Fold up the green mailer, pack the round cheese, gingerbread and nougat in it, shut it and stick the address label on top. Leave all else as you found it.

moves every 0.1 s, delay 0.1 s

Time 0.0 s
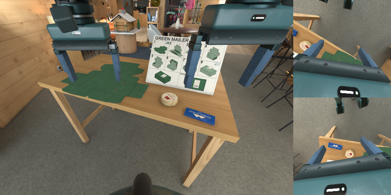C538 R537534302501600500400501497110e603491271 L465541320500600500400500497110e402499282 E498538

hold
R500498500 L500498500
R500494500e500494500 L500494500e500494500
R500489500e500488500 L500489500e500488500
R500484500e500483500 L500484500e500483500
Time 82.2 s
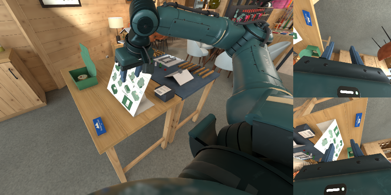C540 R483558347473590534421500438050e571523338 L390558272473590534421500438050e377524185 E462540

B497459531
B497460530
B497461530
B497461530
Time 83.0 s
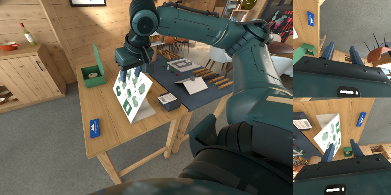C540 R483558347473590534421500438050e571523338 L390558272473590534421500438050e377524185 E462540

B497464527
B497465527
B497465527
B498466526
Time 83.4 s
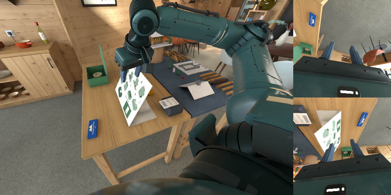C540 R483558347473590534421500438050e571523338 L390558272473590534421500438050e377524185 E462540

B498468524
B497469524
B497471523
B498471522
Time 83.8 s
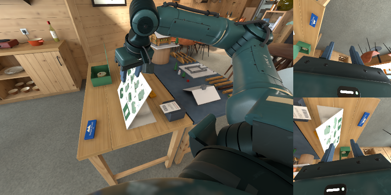C540 R483558347473590534421500438050e571523338 L390558272473590534421500438050e377524185 E462540

B498472521
B497474520
B497475519
B498477518
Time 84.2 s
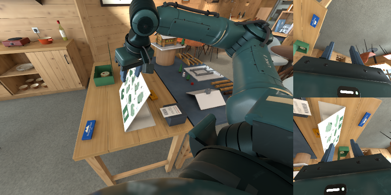C540 R483558347473590534421500438050e571523338 L390558272473590534421500438050e377524185 E462540

B499478517
B498479516
B498481514
B498482513
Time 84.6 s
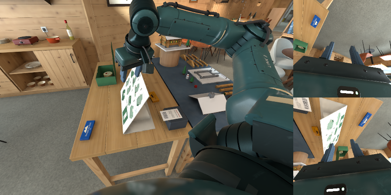C540 R483558347473590534421500438050e571523338 L390558272473590534421500438050e377524185 E462540

B499484513
B499486512
B499487510
B499488508
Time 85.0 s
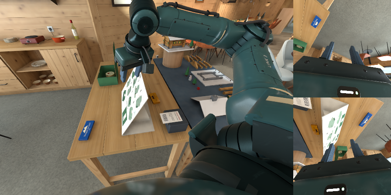C540 R483558347473590534421500438050e571523338 L390558272473590534421500438050e377524185 E462540

B499490507
B499492506
B499494505
B499496504
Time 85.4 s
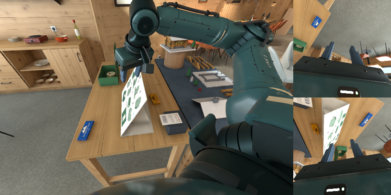C540 R483558347473590534421500438050e571523338 L390558272473590534421500438050e377524185 E462540

B500497503
hold
hold
hold
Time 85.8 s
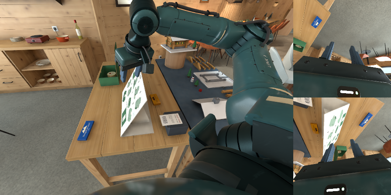C540 R483558347473590534421500438050e571523338 L390558272473590534421500438050e377524185 E462540

hold
hold
hold
R528500507499502500533
R555500514499503500500
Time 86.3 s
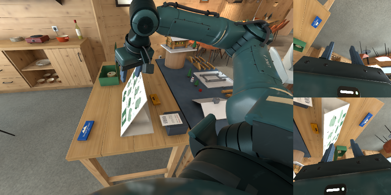C540 R485558347473590534421500438051e575525337 L390558272473590534421500438050e377524185 E462540

R565500523499505500500
R560500532498508499500
R550501542497513498500
R543503551496518498500
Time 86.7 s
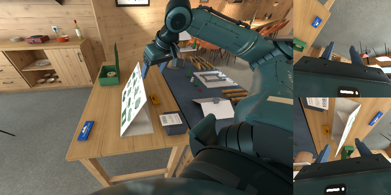C540 R511558359477591535415499447083e593535327 L390558272473590534421500438050e377524185 E462540

R535513555496519498500
R525526554496518497500
R513542546498512498500
R503554536500505499500e495504504
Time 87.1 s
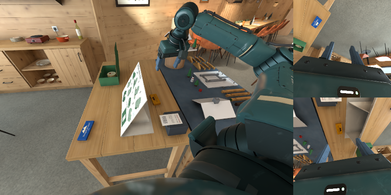C540 R525566382489594533404499471083e592537328 L390558272473590534421500438050e377524185 E462540

R498561528500502499500e493503506
R494563524501502500500e489504509
R492564523501502500500
R492565522
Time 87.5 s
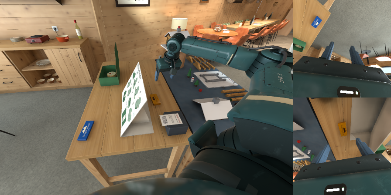C540 R524592394491594533403500474083e587539331 L390558272473590534421500438050e377524185 E462540

R492565522500501500500
R492564522500502500500
R491559520e470513516
R492553518501501500500e471514513
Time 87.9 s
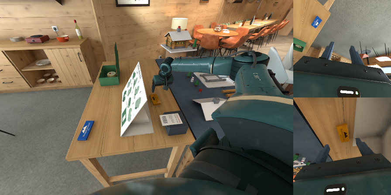C540 R521620403492594532403500476083e576544339 L390558272473590534421500438050e377524185 E462540

R495536512e480512508
R497519505e489507504
R498506502
hold
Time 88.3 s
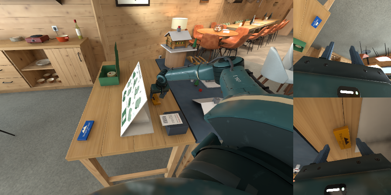C540 R519633407492594533403500477083e570548341 L390558272473590534421500438050e377524185 E462540

hold
hold
R495516513500499500491
R491531525
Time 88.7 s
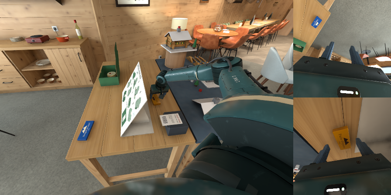C540 R518636410492594533403500476077e566549342 L390558272473590534421500438050e377524186 E462540

R491534522501499500500
R495527514501499501475
R499514506
R500504502
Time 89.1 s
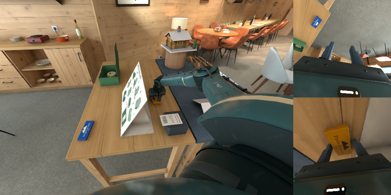C540 R516648416491594533403500475056e556558343 L390558272473590534421500438050e377524185 E462540

hold
hold
hold
R500482499500501499492
R501462497
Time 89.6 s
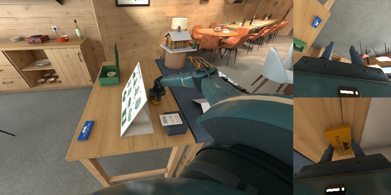C540 R516647416491594533403500475054e557556344 L390558272473590534421500438050e377524185 E462540

R503448492500500500500e527468497
R506444485500499500500
R507441481499498500500
R507440480
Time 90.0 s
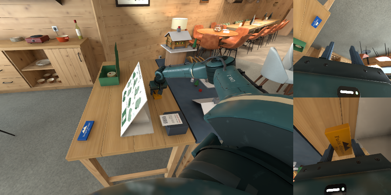C540 R518624412492594534403500475054e571544341 L390558272473590534421500438050e377524185 E462540

R507439479499499500500
R507439479
R507439479500498500500
R507439479e516487489
